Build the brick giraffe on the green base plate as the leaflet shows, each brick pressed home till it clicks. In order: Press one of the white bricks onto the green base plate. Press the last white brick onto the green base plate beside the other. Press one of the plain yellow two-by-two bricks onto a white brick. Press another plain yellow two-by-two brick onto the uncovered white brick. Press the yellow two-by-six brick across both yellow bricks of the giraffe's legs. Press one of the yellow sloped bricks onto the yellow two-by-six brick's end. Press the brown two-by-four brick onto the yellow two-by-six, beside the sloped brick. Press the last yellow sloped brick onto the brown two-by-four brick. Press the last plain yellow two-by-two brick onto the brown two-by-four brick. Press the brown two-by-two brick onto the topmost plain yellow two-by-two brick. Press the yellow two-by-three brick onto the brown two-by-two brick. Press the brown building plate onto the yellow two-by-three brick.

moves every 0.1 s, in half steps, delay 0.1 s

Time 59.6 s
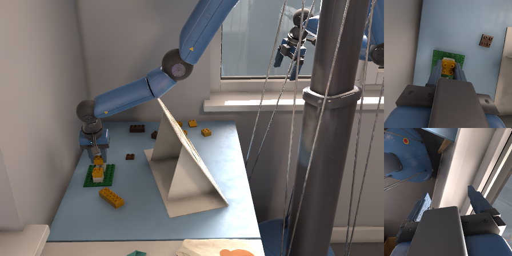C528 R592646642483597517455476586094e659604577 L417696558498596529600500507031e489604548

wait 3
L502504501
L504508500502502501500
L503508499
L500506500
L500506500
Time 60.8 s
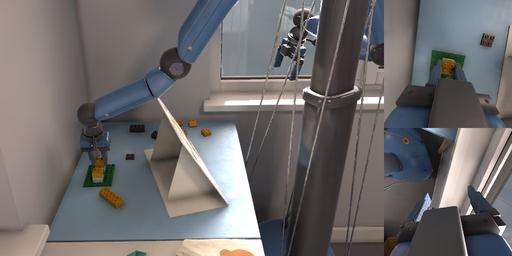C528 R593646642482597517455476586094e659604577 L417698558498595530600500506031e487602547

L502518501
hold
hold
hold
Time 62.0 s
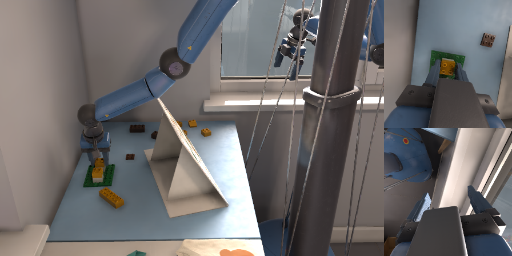C528 R593646642483597517455476586094e659604577 L417699558498595530600500506038e487603547

hold
L498486499500500500510
L498472499
L499464493497498501500
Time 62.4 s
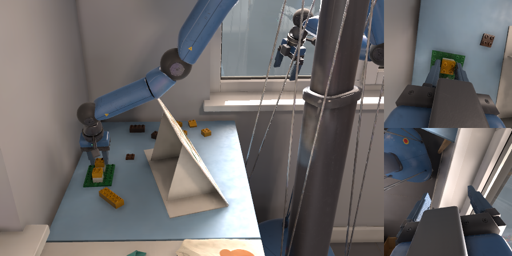C528 R592646642483597517455476586094e659604577 L417696558498596530600500506038e489604547

L501462485493496501500
L506466462486490502500
L509472439479480502500
L517482419477468497500
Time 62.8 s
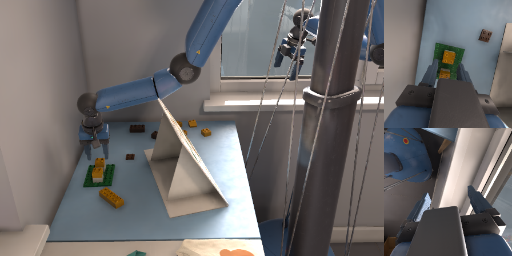C528 R592647642483597517455476586094e659604577 L418688550494598519599503515048e497608548

L526492405480460492500
L538504396481452488500
L546512393484446487500
L545522408489450490500
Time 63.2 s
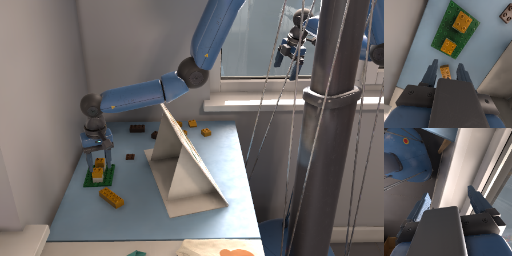C528 R592646642483597517455476586094e659604577 L426689528498600504587500549048e502610544

L540526431495458493500
L531524453496470498500
L522520471497482501500
L514518485497490501500
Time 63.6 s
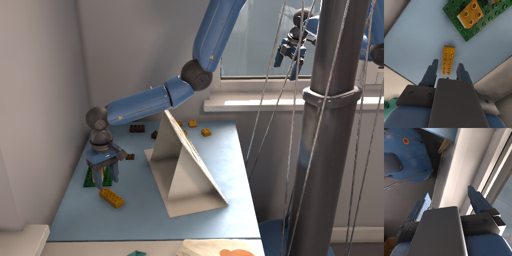C528 R592646642483597517455476586094e659604577 L433694516500600501573499568048e504610541

L505514494
hold
L500502500500500500500
hold
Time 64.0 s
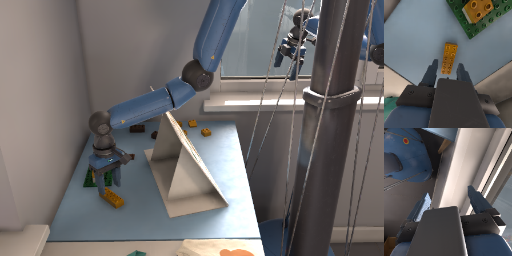C528 R592646642483597517455476586094e659604577 L434696515500600500572500570048e504610541

hold
hold
L500514500
L500532500
L500540500
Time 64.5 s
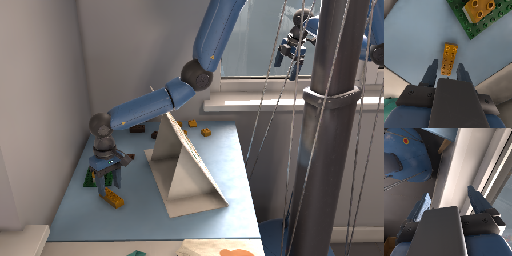C528 R592647642483597517455476586094e659604577 L434699515500600500572500570048e503610540

L500538500500500500472
L500528500
L500516500
hold
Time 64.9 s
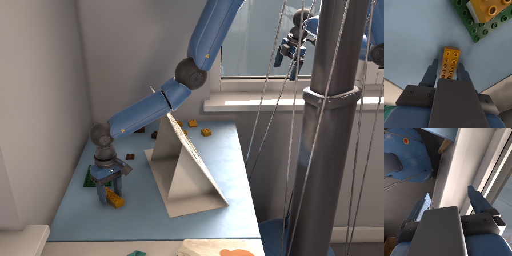C528 R592646642483597517455476586094e659604577 L434706515500600500572500570036e499608539

hold
L500500500
L500500500500500500490
L500500500500500500490
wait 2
